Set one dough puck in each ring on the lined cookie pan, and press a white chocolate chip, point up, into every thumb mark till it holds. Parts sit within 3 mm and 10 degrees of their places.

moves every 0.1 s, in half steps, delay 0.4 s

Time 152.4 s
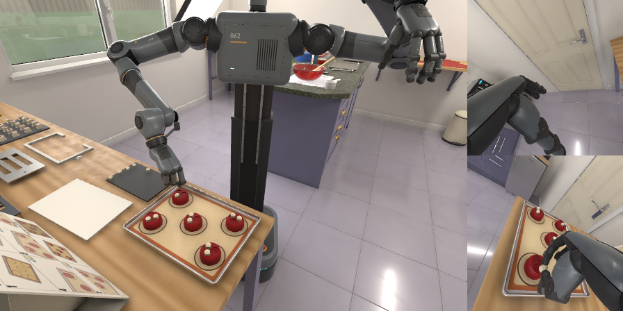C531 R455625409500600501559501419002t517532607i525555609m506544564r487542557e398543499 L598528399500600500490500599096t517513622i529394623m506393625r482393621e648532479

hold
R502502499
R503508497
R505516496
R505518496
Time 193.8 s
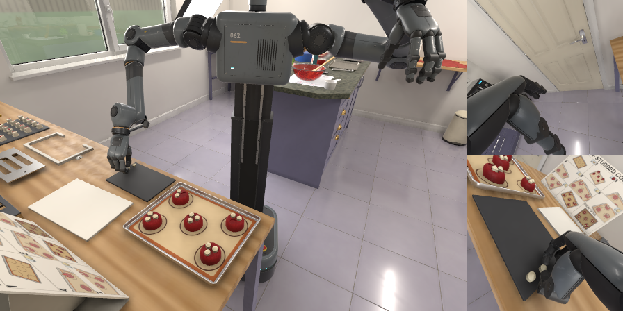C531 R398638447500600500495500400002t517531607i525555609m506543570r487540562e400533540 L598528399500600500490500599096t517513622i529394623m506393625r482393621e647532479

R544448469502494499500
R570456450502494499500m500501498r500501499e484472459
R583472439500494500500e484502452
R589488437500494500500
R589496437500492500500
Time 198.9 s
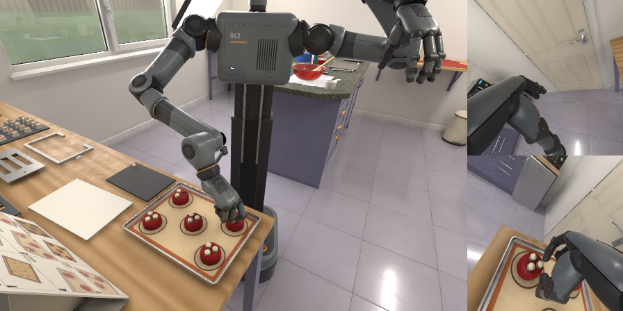C531 R498628377500600500567500426011t517527608i526565609m506543570r487540562e426563463 L598528399500600500490500599096t517513622i529394623m506393625r482393621e647532479

R496538499i500504505
R492532502i500507508
R491520505i501510509
R490508508i501511510
R490500508i501511509
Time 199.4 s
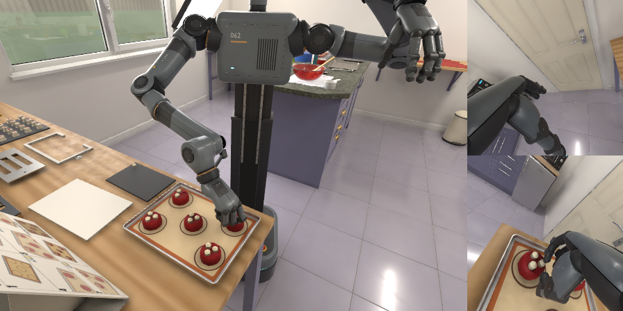C531 R499631376501600499567499426007t517528608i525559603m506544575r487540566e428564462 L598528400500600500490500599096t517513622i529394623m506393625r482393621e647532479

R494494506i501511509
R497484505i501510507
R501476502501500502500
R502482499i500504501
R502492499i500495496
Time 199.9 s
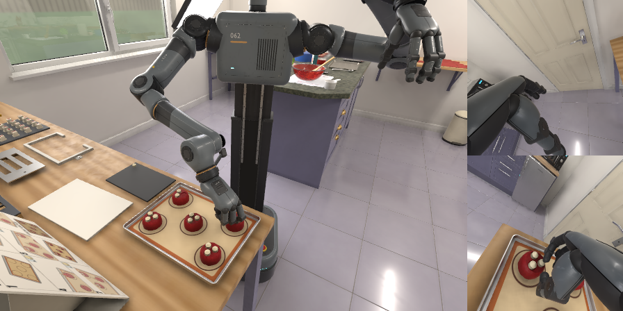C531 R498630377501600500567499426009t517528608i525563608m506544575r487540566e427564463 L598528400500600500490500599096t517513622i529394623m506393625r482393621e648532479

R500498500i499493495
hold
R497500499t500497500i500501498
R489496499i500502499
R475492500t500497500
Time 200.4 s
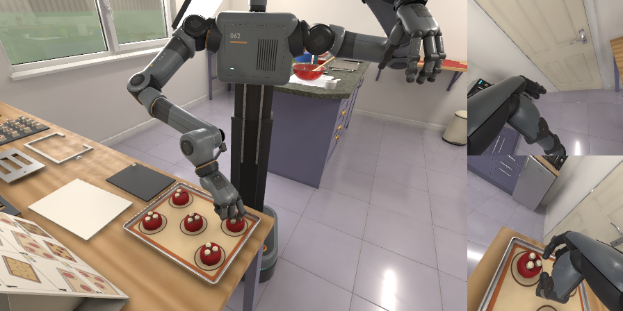C531 R498626378500600500567500426013t517528608i526571613m506544575r487540566e425562463 L598528399500600500490500599096t517513622i529394623m506393625r482393621e647532479

R456494502500502500500e472482511
R438496504500504500500
R418498506500506500500
R404500508500508500500
R397502515500510500500
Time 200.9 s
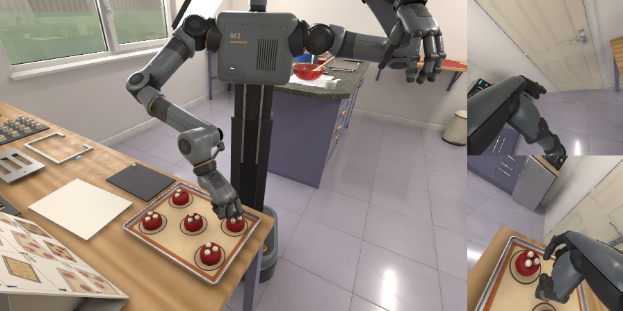C531 R495625377500600500567500426014t517525608i526568609m506544575r487540566e424561464 L598528399500600500490500599096t517513622i529394623m506393625r482393621e647532479

R397500519500510500500
R399500525502512499500
R402500528500512500500
R405502538500514500500
R407500543500516500500
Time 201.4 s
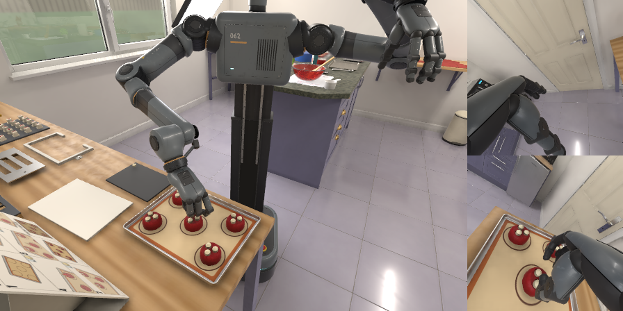C531 R473624380500600500562500422015t517525608i526568609m506544575r487540566e412555472 L598528399500600500490500599096t517513622i529394623m506393625r482393621e647532479

R411500548500518500500e466458557
R413502556502520499500e471456558
R417502563502522499500
R421500568500524500500
R429500572500528500500
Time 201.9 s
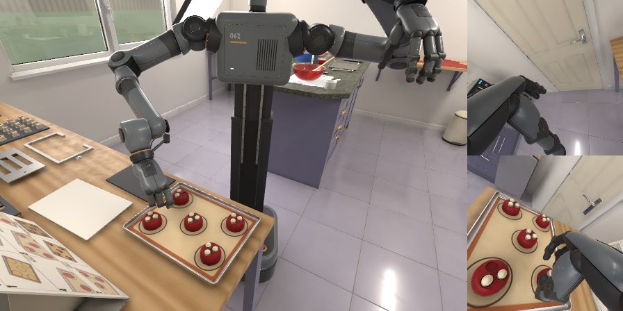C531 R447624389500600500552500415015t517525608i526568609m506544575r487540566e402548487 L598528399500600500490500599096t517513622i529394623m506393625r482393621e647532479

R433500577500530500500
R439502583500534500500
R445502588502536499500
R453502587502536499500
R457500586501536502500e510474577
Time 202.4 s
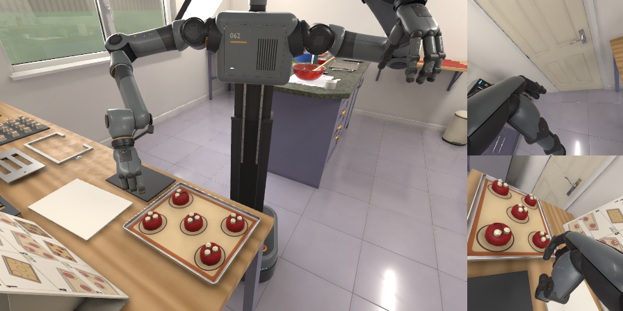C531 R425624406500600500532500405015t517525608i526568609m506544575r487540566e395536505 L598528399500600500490500599096t517513622i529394623m506393625r482393621e647532479

R462504588500536500500e516486581
R465508593500538500500
R467514593500540500500
R469520586501538502500
R478532566501534502500
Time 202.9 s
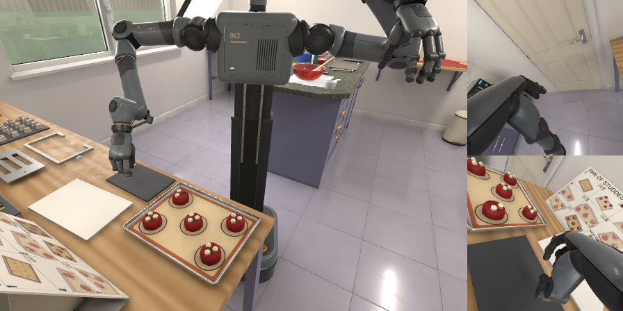C531 R411624429500600500500500400015t517525608i526568609m506544575r487540566e396527526 L598528399500600500490500599096t517513622i529394623m506393625r482393621e647532479

R487538542501526502500
R494532519500516500500
R498522507
R501512502
hold
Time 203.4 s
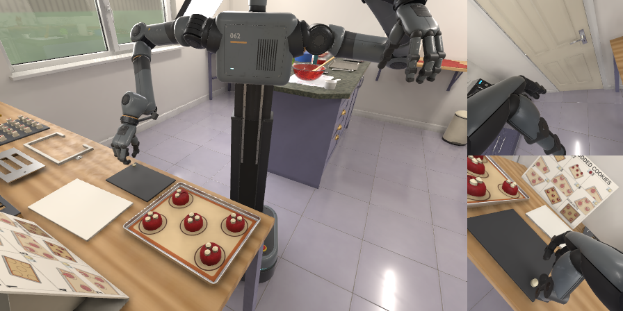C531 R403629451500600500467500405015t517525608i526568609m506544575r487540566e405533550 L598528400500600500490500599096t517513622i529394623m506393625r482393621e647532479

R500500500
hold
Rt500502500i500499500
R499508496t500505500i499495500
R496516495
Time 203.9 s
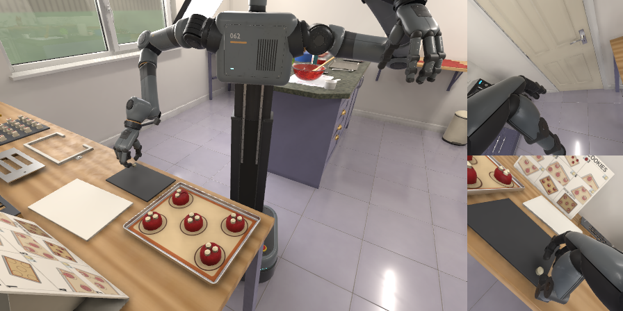C531 R403634454500600500461500408015t517525608i526568609m506544575r487540566e409539553 L598528399500600500490500599096t517513622i529394623m506393625r482393621e647532479

R497520497i499495500
R500516500i499495500
R501510502t500501500i499495500
Rt500502500i499495500
R500500500t500503500i499495500
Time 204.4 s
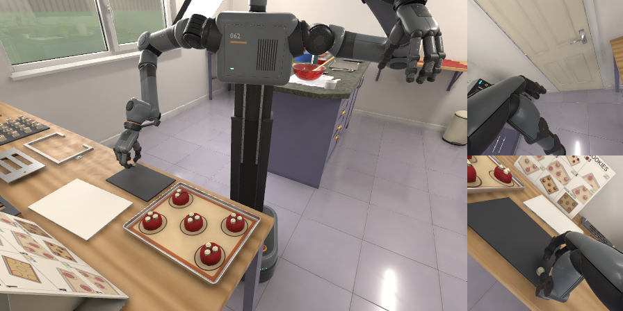C531 R402636453500600500461500408009t517528608i526564609m506544575r487540566e408541552 L598528399500600500490500599096t517513622i529394623m506393625r482393621e647532479

Rt500501500i500499500
Rt501501499i500499499
Rt501503498i500497497m500500497r500501498
Rt501505497i500495496r500500497
Rm500500497r500500497
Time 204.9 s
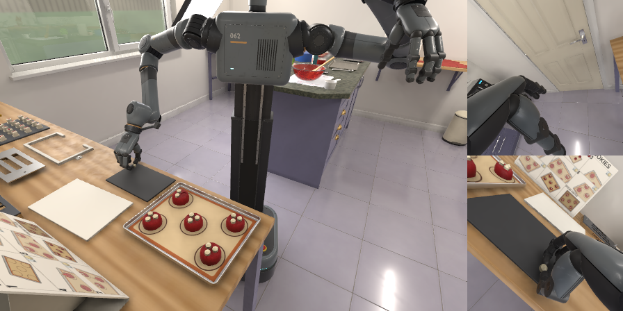C531 R402638453500600500461500408003t517531608i525557609m506544575r487540566e409543552 L598528399500600500490500599096t517513622i529394623m506393625r482393621e647532479

Rt501506498i500494498m500500497r500500497
Rt501505499m500500497r500500497
R500492500m500500497r500500497e492484496
R500480500m500500497r500500497e490476495
R505464496e491470497
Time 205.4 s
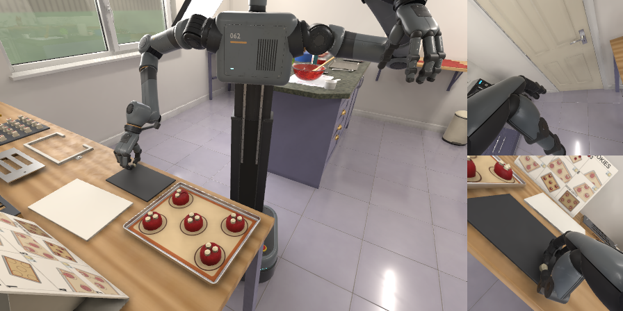C531 R402638453500600500461500408002t517532606i525556608m506544572r487540563e409543552 L598528399500600500490500599096t517513622i529394623m506393625r482393621e647532479

R511450490m500500497r500501498
R535446472
R560452453
R576468437m500501498r500501499
R581484433
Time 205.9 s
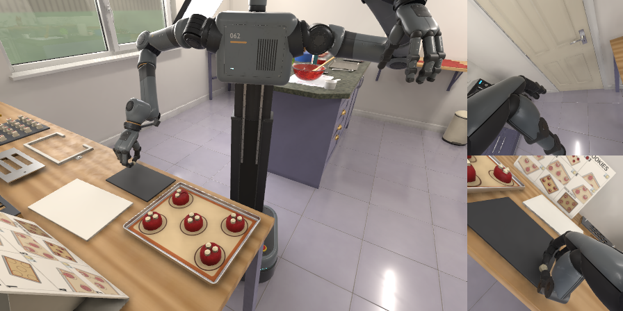C531 R403634453500600500461500408001t517532607i525556609m506544567r487540559e408538552 L598528399500600500490500599096t517513622i529394623m506393625r482393621e647532479

R583494431e488560430
R585498432e495570428
R583498433e508580428
R583498433
R585498432
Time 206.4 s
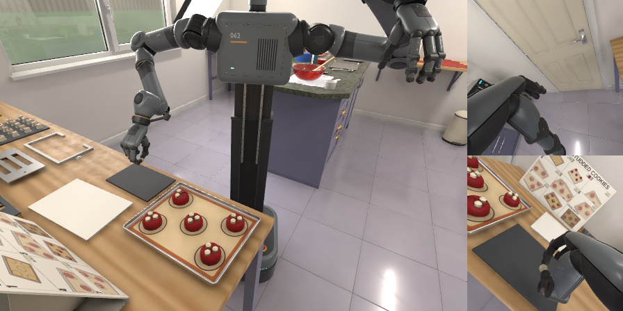C531 R418624440500600500461500408002t517532607i525556609m506545564r487542557e403541543 L598528399500600500490500599096t517513622i529394623m506393625r482393621e647532479

R585498432
R581500433
R578500436
R567504447500498500500
R552510460e530526444
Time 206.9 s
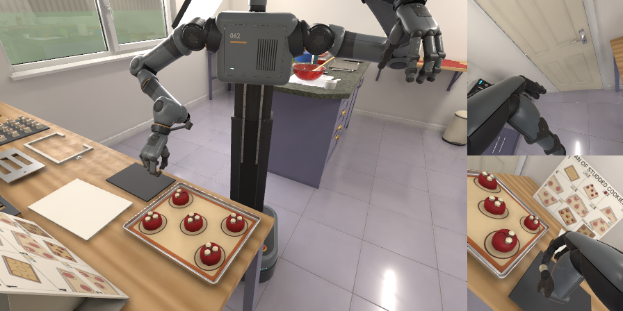C531 R441624422500600500460500408002t517532607i525556609m506545563r487542557e406562523 L598528399501600500490500599096t517513622i529394623m506393625r482393621e647532479

R530514477
R510514492
R500510500
hold
R498500501
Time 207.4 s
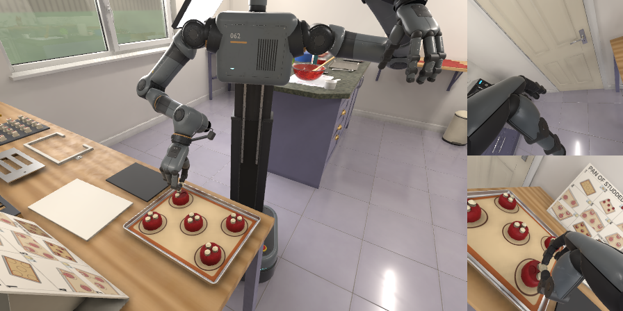C531 R460625406499600500461500408002t517532607i525556609m506545563r487542557e417576504 L598528399500600500490500599096t517513622i529394623m506393625r482393621e647532479

hold
hold
R497512499
R494524500
R494526500
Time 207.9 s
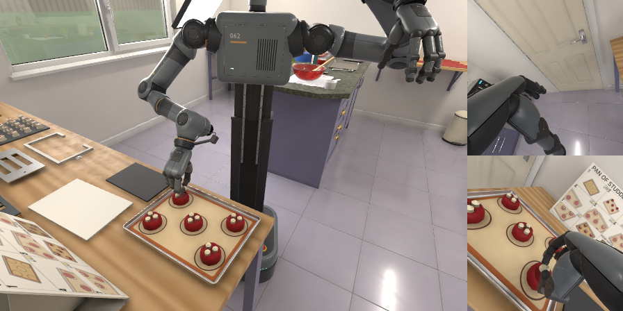C531 R461627405500600500461500408002t517532607i525556609m506545563r487542557e418577503 L598528399500600500490500599096t517513622i529394623m506393625r482393621e647532479

R496520501
R501514502
R501508502
R499504503
hold
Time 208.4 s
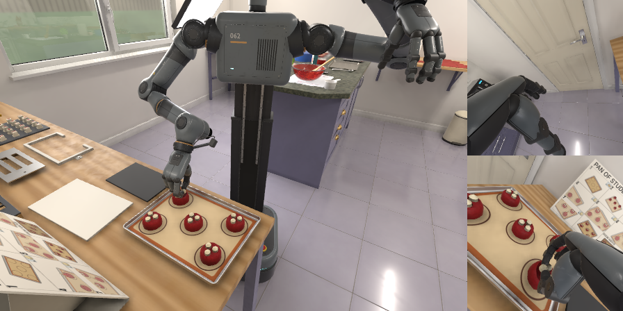C531 R460631405500600500461500408002t517532607i525556609m506545563r487542557e418577503 L598528399500600500490500599096t517513622i529394623m506393625r482393621e647532479

hold
R500502500
Rr500501499
Rt501502499i500498499r500501500
R499498498t500499500i500501500r500499500
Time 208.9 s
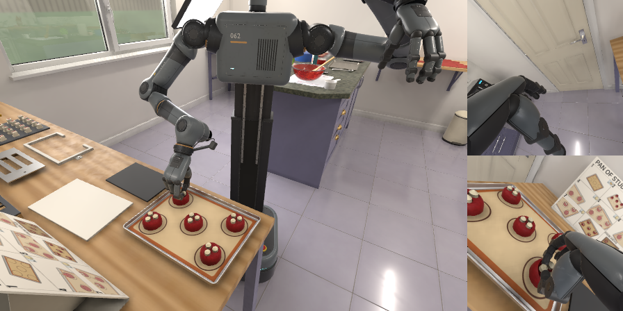C531 R460633406500600500461500408002t517532607i525556609m506545563r487542557e419578504 L598528399500600500490500599096t517513622i529394623m506393625r482393621e647532479

Rr500499501
R500496500t500498500i500502500
R501488502t500497500i500502500
R499480504t500495501i500505500m500500501
R502480512t501497500i501506500m500499505r500499504
R504486520t501500500m500498507r500498506
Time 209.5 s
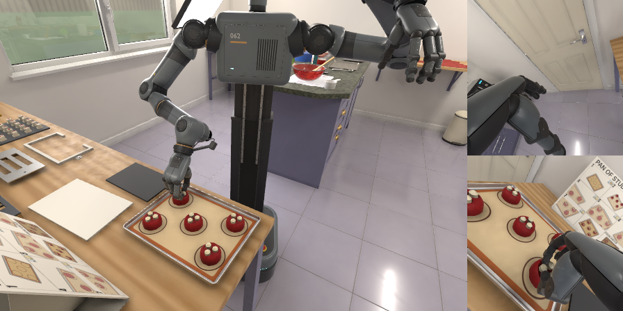C531 R460632405500600500461500408004t517530607i525557609m506545563r487542557e419578504 L598528399500600500490500599096t517513622i529394623m506393625r482393621e647532479

R504494520m500499507r500498506
R502502514i500501500m500500506r500500505
R500514506t500501500m500501504
R498522501
R497530499502500499500r500500501e501500497
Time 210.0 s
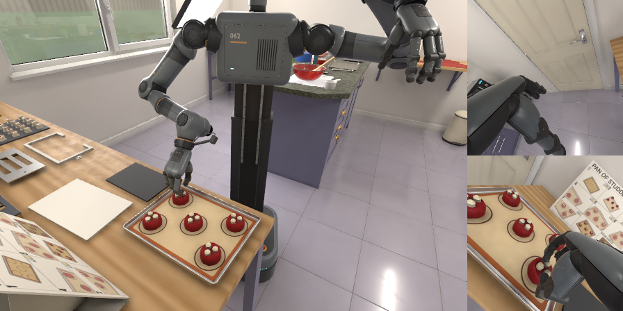C531 R461628408500600500461500408010t517527607i525564609m506543569r487540562e418577505 L598528399500600500490500599096t517513622i529394623m506393625r482393621e647532479

R496540499m500500501
R494538502i500504504
R496534506i500506507
R499522509i501508510
R499510511i501510511
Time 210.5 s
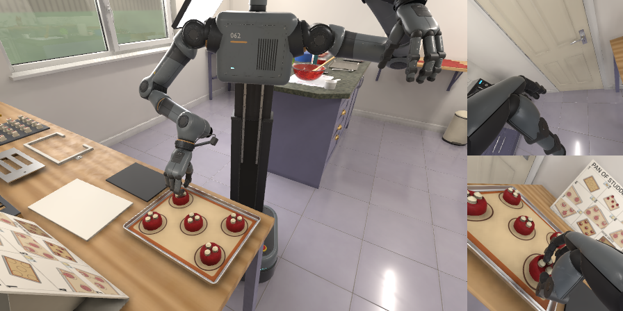C531 R460631409500600498461498408008t517528607i525561604m506544574r487540566e418577507 L598528400500600500490500599096t517513622i529394623m506393625r482393621e647532479

R501502510i501510511
R502496508i501510509
R501488504i501510507
R501480502
R499482498
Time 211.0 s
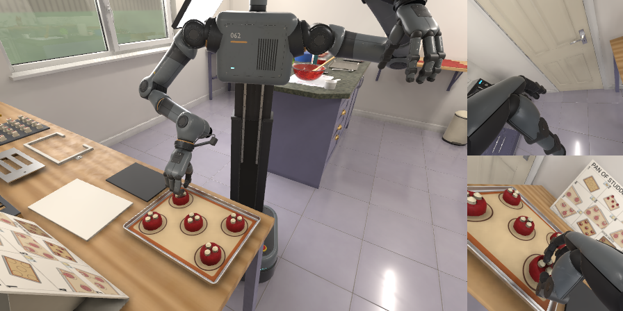C531 R461630409500600498461499408008t517528607i525562606m506544575r487540566e418577507 L598528400500600500490500599096t517513622i529394623m506393625r482393621e647532479

R499490498i500495496
R500496500i500493495
hold
hold
R500492500i500499499
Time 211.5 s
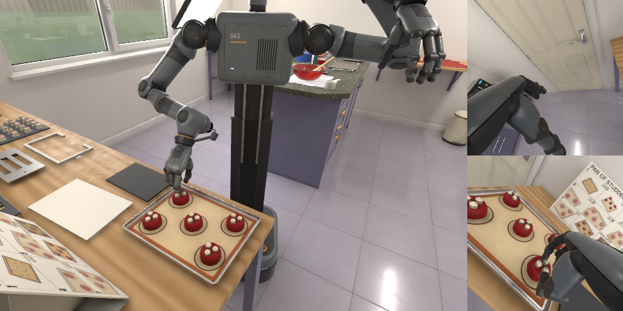C531 R461626410500600500461500408013t517528607i526572614m506544575r487540566e417576507 L598528399500600500490500599096t517513622i529394623m506393625r482393621e647532479

R500482500
R500478500
R500482500
R500490500
hold
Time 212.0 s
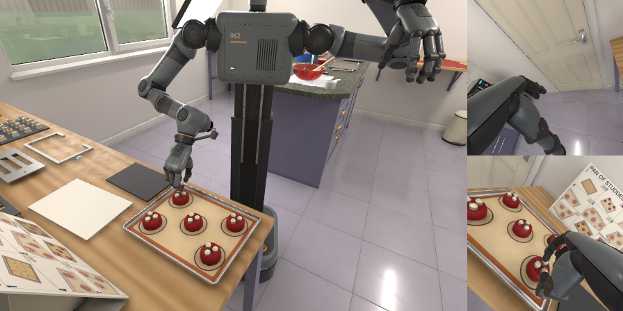C531 R461625410500600500461500408010t517528607i526565609m506544575r487540566e417576506 L598528399500600500490500599096t517513622i529394623m506393625r482393621e647532479

hold
Ri500501501
Rt500496505i500507509m500500508
Rt499483515i502522516m500510530
Rt500471515i503534513m500538545
Rt500467508i503530504m500560537
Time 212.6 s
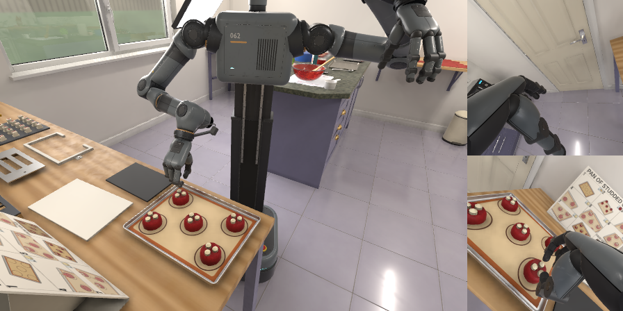C531 R461622410500600500461500408010t517528607i526565609m506544575r487540566e416576506 L598528399500600500490500599096t517513622i529394623m506393625r482393621e647532479

Rt500476500i501515498m500544518
Rt500488498i501506498m500525502
Rt500495499m500511499
hold
hold
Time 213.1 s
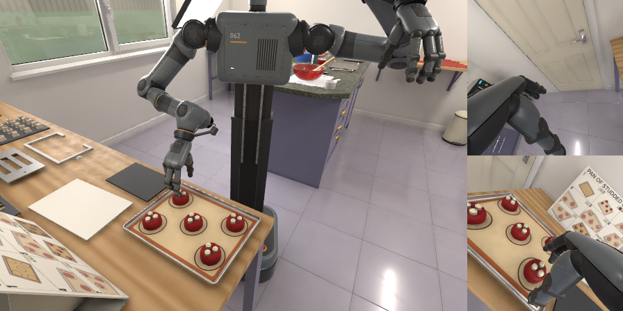C531 R461622410500600500461500408085t517495624i529603625m506590625r487540566e416576506 L598528399500600500490500599096t517513622i529394623m506393625r482393621e647532479

R497494499500494500500t500504501i500496501m500494500
R496492495500488500500t500510502i499490501m500488500e482482497
R489494487500480500500t500514502i499490500m500488500
R486498482500476500500t500504501i500502499m500501500
R486508483500476500500t500506502i500502500m500501501r500500498
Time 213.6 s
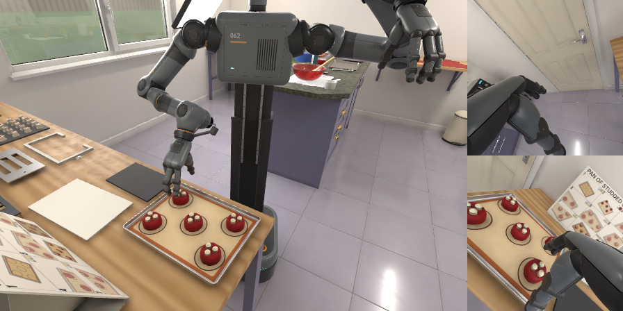C531 R461622410500600500462500408096t517487622i529604624m506606624r487540566e416576506 L598528399500600500490500599096t517513622i529394623m506393625r482393621e647532479

R492516490500478500500t500498500i500497500m500496500r500500501
R496514495499484498500t500503499i500496500m500495500r500500501
R499508498497492499500t500498498i500498499m500496499
Rt500501499i500499499m500499500
R501502502500500500500t500499500i500501500m500499500
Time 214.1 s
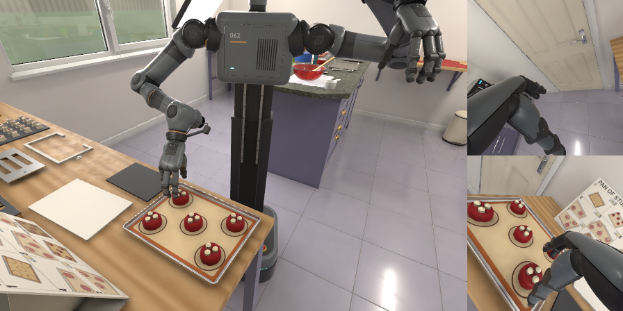C531 R458622406500600501480501402082t517499625i528597625m506598625r487540565e412570505 L598528399500600500490500599096t517513622i529394623m506393625r482393621e647532479

Rt500506500i500498500m500497500r500500499
Rt500502500m500499500r500499500
R500502500i500498500m500498500r500500501
R502514499t500504500i499495500m500493500r500500501
R502528499t500510500i499489500m500489500
R502538499t500511500i499489500m500495500
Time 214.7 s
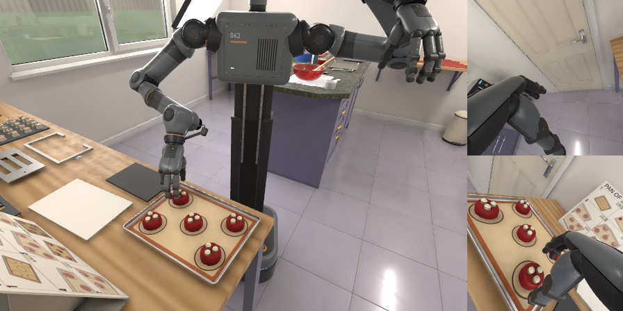C531 R458623406500600500486500401076t517500624i528593625m506592624r487540567e410569505 L598528399500600500490500599096t517513622i529394623m506393625r482393621e647532479

R500540500t500503500i500495500m500495500
R500534500t500503500i500498500
R500524500t500500499i500499500m500499500r500500499
R500512500t500501500r500500498
Rt500502500i500498500m500499500
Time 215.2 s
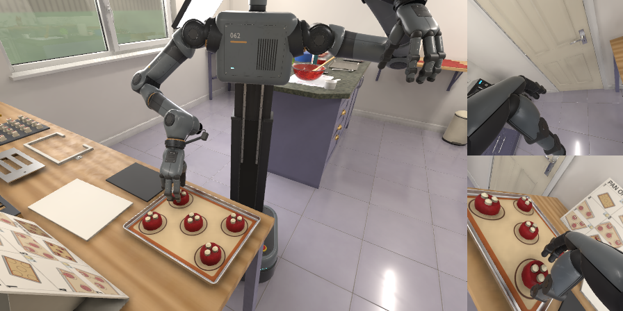C531 R458629406500600500486500401055t517510624i527582625m506582625r487540567e412571506 L598528399500600500490500599096t517513622i529394623m506393625r482393621e647532479

Rm500499500r500500498
Ri500498500
hold
hold
hold
Rt500502500i500498500m500499500
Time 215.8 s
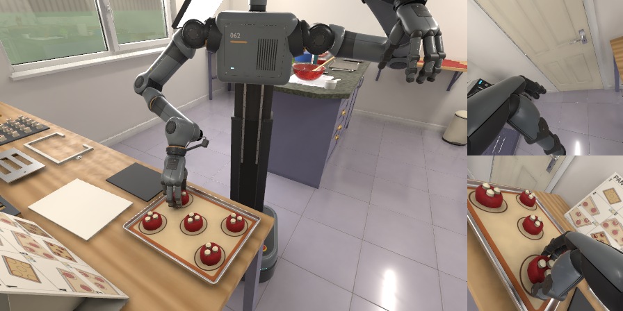C531 R458634406500600500486500401052t517511624i527580625m506580625r487540565e414573506 L598528399500600500490500599096t517513622i529394623m506393625r482393621e647532479

hold
R500500500500498500500
R499500503500492500500t500503500
R499500504500488500500
Rt500502500
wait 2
R501500502
R501500504
